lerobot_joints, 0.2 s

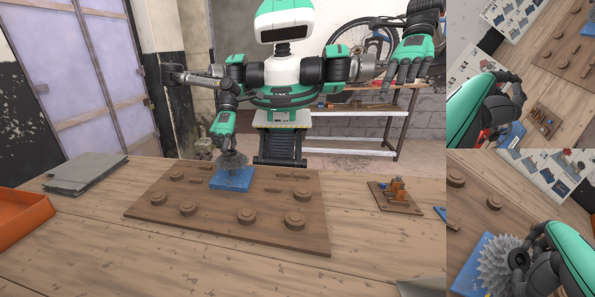R joints 116 55 -106 127 59 -73 82, 484 -139 117, -1 1 -100, 100 -7 -1, 20, tips 16 23 107, 17 70 108, 6 45 64, -10 43 56, -22 42 51. L joints 105 94 -63 127 104 -80 12, 395 300 281, 0 -1 -100, -91 42 0, 0, tips 33 -78 94, 29 -110 122, 6 -40 64, -10 -38 59, -22 -37 54. Torso joints 213. Base. Camera 1054 43 421, -85 -31 -43, -29 95 -10
{"right_j1.pos": 115.7, "right_j2.pos": 55.3, "right_j3.pos": -106.4, "right_j4.pos": 126.9, "right_j5.pos": 59.5, "right_j6.pos": -73.4, "right_j7.pos": 81.8, "right_grip.pos": 21, "right_thumb_x.pos": 16.3, "right_thumb_y.pos": 22.6, "right_thumb_z.pos": 107.0, "right_index_x.pos": 16.9, "right_index_y.pos": 69.8, "right_index_z.pos": 107.7, "right_middle_x.pos": 6.4, "right_middle_y.pos": 44.9, "right_middle_z.pos": 63.6, "right_ring_x.pos": -10.3, "right_ring_y.pos": 42.9, "right_ring_z.pos": 56.0, "right_little_x.pos": -22.2, "right_little_y.pos": 42.2, "right_little_z.pos": 51.3, "left_j1.pos": 105.4, "left_j2.pos": 94.1, "left_j3.pos": -63.1, "left_j4.pos": 126.9, "left_j5.pos": 103.6, "left_j6.pos": -79.7, "left_j7.pos": 11.7, "left_grip.pos": 0, "left_thumb_x.pos": 32.6, "left_thumb_y.pos": -78.2, "left_thumb_z.pos": 94.3, "left_index_x.pos": 28.6, "left_index_y.pos": -109.7, "left_index_z.pos": 121.7, "left_middle_x.pos": 5.7, "left_middle_y.pos": -40.3, "left_middle_z.pos": 64.3, "left_ring_x.pos": -9.9, "left_ring_y.pos": -37.9, "left_ring_z.pos": 58.6, "left_little_x.pos": -21.9, "left_little_y.pos": -37.0, "left_little_z.pos": 54.3, "t1.pos": 213.0, "forward.pos": 0.0, "left.pos": 0.0, "turn_left.pos": 0.0}

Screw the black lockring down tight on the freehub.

{"right_j1.pos": 114.9, "right_j2.pos": 43.3, "right_j3.pos": -106.0, "right_j4.pos": 121.2, "right_j5.pos": 62.9, "right_j6.pos": -92.9, "right_j7.pos": 111.4, "right_grip.pos": 5, "right_thumb_x.pos": 17.8, "right_thumb_y.pos": 35.4, "right_thumb_z.pos": 102.6, "right_index_x.pos": 18.3, "right_index_y.pos": 58.8, "right_index_z.pos": 103.2, "right_middle_x.pos": 6.3, "right_middle_y.pos": 44.9, "right_middle_z.pos": 64.4, "right_ring_x.pos": -10.4, "right_ring_y.pos": 42.7, "right_ring_z.pos": 56.4, "right_little_x.pos": -21.7, "right_little_y.pos": 42.0, "right_little_z.pos": 52.0, "left_j1.pos": 105.1, "left_j2.pos": 94.1, "left_j3.pos": -63.5, "left_j4.pos": 127.0, "left_j5.pos": 103.4, "left_j6.pos": -79.3, "left_j7.pos": 11.6, "left_grip.pos": 0, "left_thumb_x.pos": 32.6, "left_thumb_y.pos": -78.2, "left_thumb_z.pos": 94.3, "left_index_x.pos": 28.8, "left_index_y.pos": -110.3, "left_index_z.pos": 121.2, "left_middle_x.pos": 5.7, "left_middle_y.pos": -39.7, "left_middle_z.pos": 64.4, "left_ring_x.pos": -10.0, "left_ring_y.pos": -37.4, "left_ring_z.pos": 59.2, "left_little_x.pos": -21.7, "left_little_y.pos": -37.1, "left_little_z.pos": 54.3, "t1.pos": 215.1, "forward.pos": 0.0, "left.pos": 0.0, "turn_left.pos": 0.0}
